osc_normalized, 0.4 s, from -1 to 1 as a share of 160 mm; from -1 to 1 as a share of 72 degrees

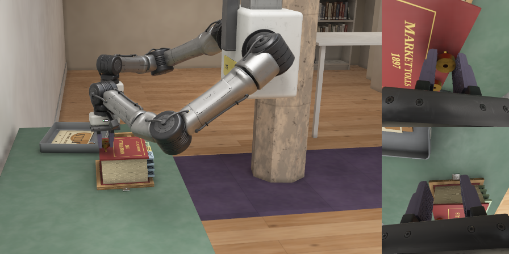R 483 -270 974, 0 0 -100, -100 -9 0, 42. L 520 -2 933, 0 0 -100, 100 6 0, 26. Base. Camera 607 1696 1519, -21 -93 -30, -98 21 2

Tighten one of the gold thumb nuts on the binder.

[0.000, 0.000, 0.000, 0.000, 0.000, 0.000, 0.10, -0.001, 0.001, -0.060, 0.000, 0.000, -0.085, 0.99, 0.000, 0.000, 0.000]
